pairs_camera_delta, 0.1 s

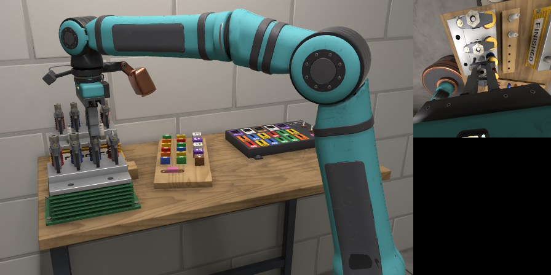R -277 -20 1017, 0 94 35, -43 -32 85, 18. Base. Camera 531, 0 -94 -35

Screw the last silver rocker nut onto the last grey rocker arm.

position x=+0 y=+0 z=-1 rotation rx=-0.3 ry=+34.3 rz=+12.6 grip=-18 | base forward=+0 left=+0 turn_left=+0.0
